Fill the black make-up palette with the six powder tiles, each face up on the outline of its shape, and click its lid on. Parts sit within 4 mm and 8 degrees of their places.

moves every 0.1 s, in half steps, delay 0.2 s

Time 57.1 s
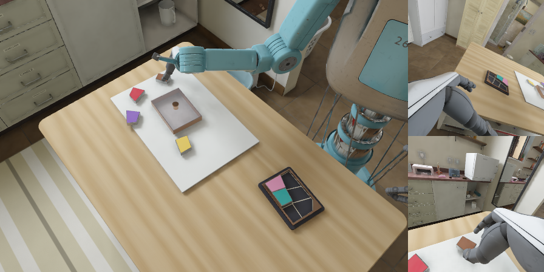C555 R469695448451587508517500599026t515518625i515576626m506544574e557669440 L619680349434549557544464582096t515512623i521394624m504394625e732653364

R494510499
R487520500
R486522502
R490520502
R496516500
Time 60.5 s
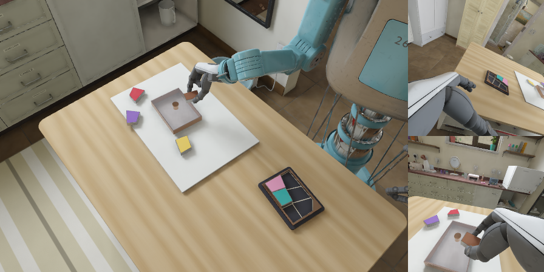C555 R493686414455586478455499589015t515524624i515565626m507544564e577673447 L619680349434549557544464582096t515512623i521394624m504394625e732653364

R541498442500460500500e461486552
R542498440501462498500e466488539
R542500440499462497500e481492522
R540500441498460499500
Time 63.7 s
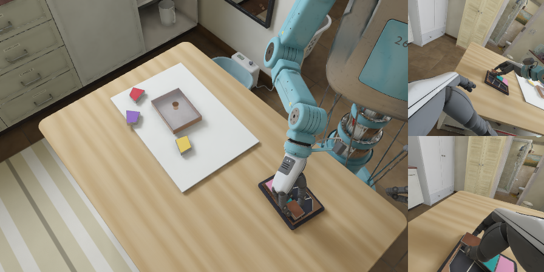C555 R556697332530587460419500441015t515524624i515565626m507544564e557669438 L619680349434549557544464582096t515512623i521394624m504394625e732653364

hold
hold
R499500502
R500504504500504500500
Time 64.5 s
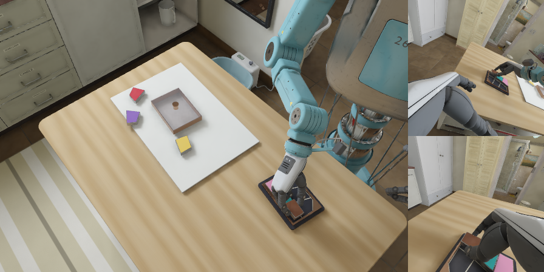C555 R556698333528587459418499443015t515524624i515565626m507544564e558670439 L619680349434549557544464582096t515512623i521394624m504394625e732653364

R500512500
R500512500
hold
R499504497
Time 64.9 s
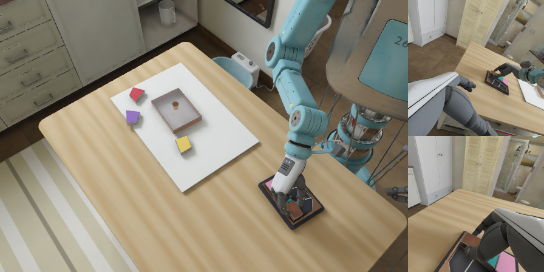C555 R556700333528587459418500443015t515524624i515565626m507544564e559670439 L619680349434549557544464582096t515512623i521394624m504394625e732653364

hold
R499502497
hold
R500500500
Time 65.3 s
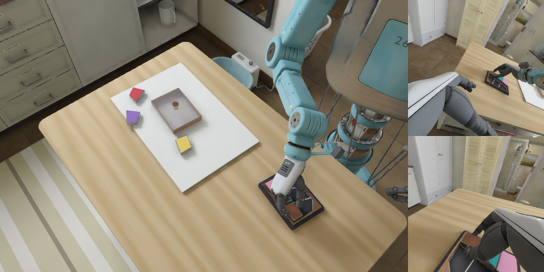C555 R556701332528587459418500443015t515525624i515565626m507544564e559670439 L619680349434549557544464582096t515512623i521394624m504394625e732653364

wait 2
Rt501506499i501494498
Rt500501500i500499500
Rt500499500i500501500
Rt500498500i500501500
Rt500498500i500502500
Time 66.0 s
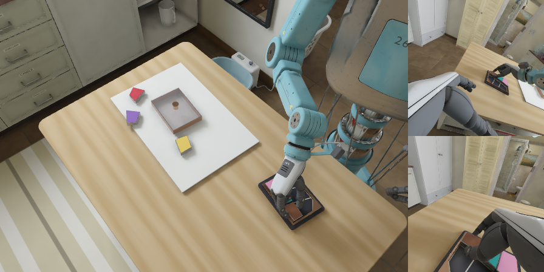C555 R556701332528587459418500443017t515524625i515567626m507544564e559670439 L619680349434549557544464582096t515512623i521394624m504394625e732653364

Rt500498500i500502500
Rt500496500i500507500m500500502
Rt500498500i500505500
Rt501500500m500500506
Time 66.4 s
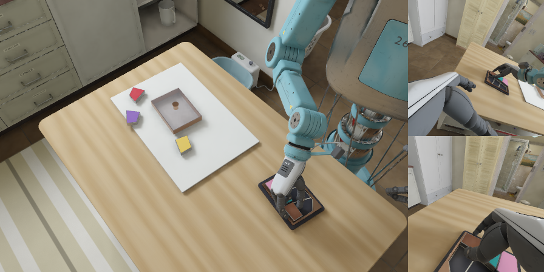C555 R556701332528587459418500443020t514522625i515569626m507544564e559670439 L619680349434549557544464582096t515512623i521394624m504394625e732653364

Rm500500506
R500496500m500500506
R496484503m500500502
R489474508m499500502
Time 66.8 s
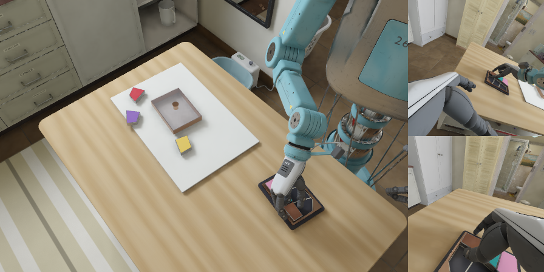C555 R556701332528587459418500443023t515521625i515573626m507544571e559670439 L619680349434549557544464582096t515512623i521394624m504394625e732653364

R471474524500504500500i500499499m499500502
R451480536500512500500t500498500i500502499m500500502
R438484545498524499500t500492500i500508500
R436488549498534499500t500490500i500510500
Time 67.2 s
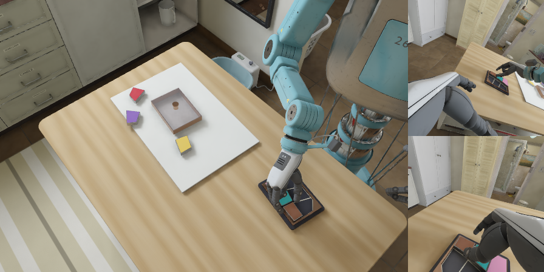C555 R550696337526587458416499446023t515521625i515573625m506544574e556669443 L619680349434549557544464582096t515512623i521394624m504394625e732653364

R439492548498538499500
R443494544498540499500e518504522
R446496543498540499500e516504517
R446496543498540499500
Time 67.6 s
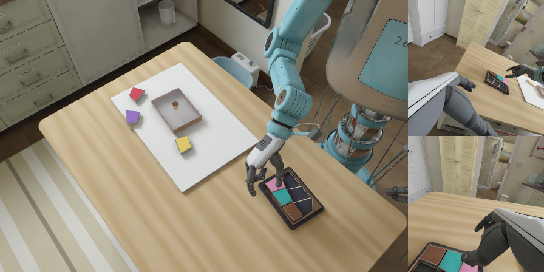C555 R538694345517586451406500467036t515512625i515582625m506544574e558670448 L619680349434549557544464582096t515512623i521394624m504394625e732653364

R446498543498538499500
R446498543499538502500
R446498543499540502500
R445498540499540502500
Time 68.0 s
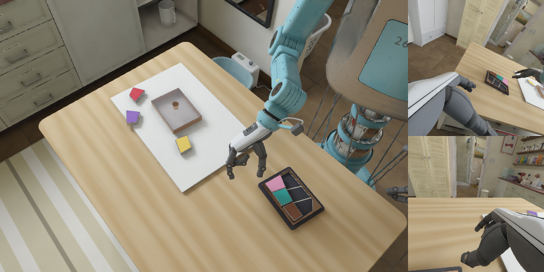C555 R525693354503585447400500495037t515511625i515583625m506544574e562670451 L619680349434549557544464582096t515512623i521394624m504394625e732654364

R445498540497540501500e511502492
R445498540497538501500e499500493
R447498541498538499500e490498493
R445500540500540500500e482496491
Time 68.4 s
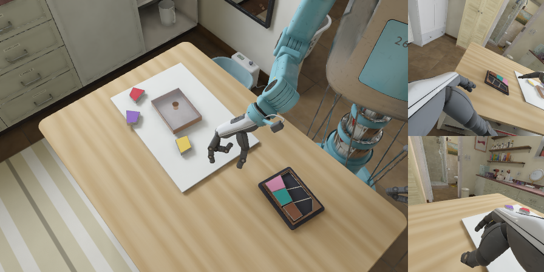C555 R513692363487584447403500524037t515511625i515583625m506544574e566671450 L619680349434549557544464582096t515512623i521394624m504394625e732653364

R445500540499540502500e486498487
R445498540499540502500e494500481
R445500540499538502500e495502478
R445500540499538502500e493500474
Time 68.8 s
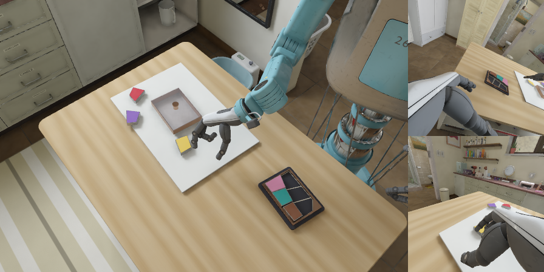C555 R501692372472583452414500551037t515511625i515583625m506544574e563671449 L619680349434549557544464582096t515512623i521394624m504394625e732653364

R445500540499540502500e490500471
R444500537499540502500
R444502537499538502500
R446502538499538502500
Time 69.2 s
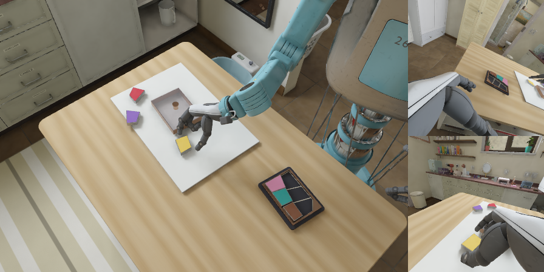C555 R487692382457582463435500576037t515511625i515583625m506544574e561671441 L619680349434549557544464582096t515512623i521394624m504394625e732654364

R445502540499540502500
R444502537499540502500
R442502536501538503500e463484466
R441502538500538504500e462480464
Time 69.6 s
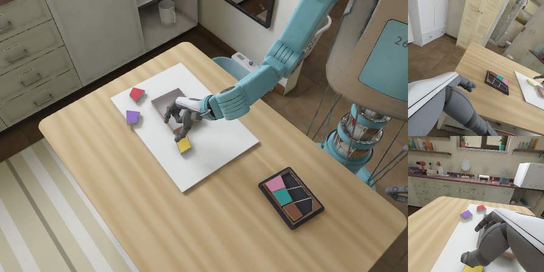C555 R476692390448582474456500590037t515511625i515583625m506544574e558670436 L619680349434549557544464582096t515512623i521394624m504394625e732653364

R443502539499540502500e466478457
R442504536499538502500
R439506539501532503500
R439508539501524503500
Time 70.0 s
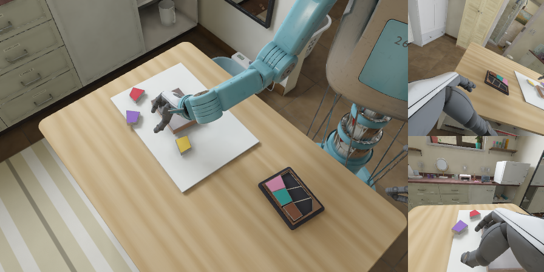C555 R464693399442581490483501599037t515511625i515583625m506544574e551666427 L619680349434549557544464582096t515512623i521394624m504394625e732653364

R451508532499516502500
R464508523
R479506512500502500500
R491504505
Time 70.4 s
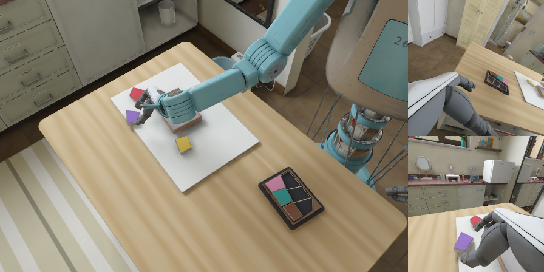C555 R452695406440580499499500600037t515511625i515583625m506544574e541660422 L619680349434549557544464582096t515512623i521394624m504394625e732654364

R497502501
hold
hold
R489510499
R483520498
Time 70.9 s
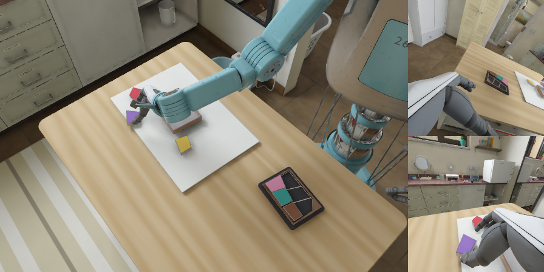C555 R450696407440580500500500600037t515511625i515583625m506544574e539658422 L619680349434549557544464582096t515512623i521394624m504394625e732654364

R483524498
R489522499
R494516499
R498512499
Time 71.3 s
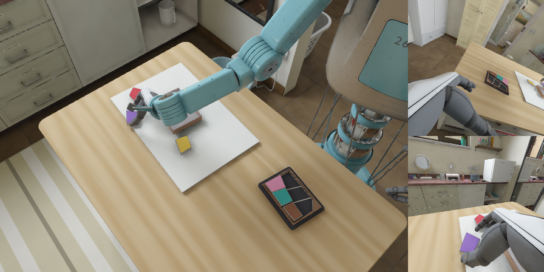C555 R447699407440580500500500600037t515511625i515583625m506544574e537656421 L619680349434549557544464582096t515512623i521394624m504394625e732654364

hold
R500502500
Rt500504500i500497500
Rt500506500i500495500
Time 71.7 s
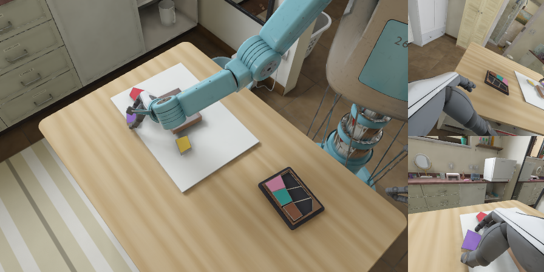C555 R446702407440580500499500600037t515511625i515582625m506544574e536655420 L619680349434549557544464582096t515512623i521394624m504394625e732654364

Ri500495500
Rt500504500i500495500
Rt500504500i500495500
Ri500495500
Rt500500499i500499500
Rt500504499i500496499m500500499
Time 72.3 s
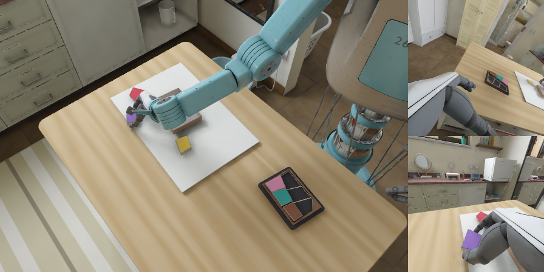C555 R446702407440580500499500600028t515517625i515576625m506544574e536655420 L619680349434549557544464582096t515512623i521394624m504394625e732654364

R500498500t500506499i501494499m500500497
R503486499
R509470495t501507499i501494499m500500497
R528466487500494500500m500500497
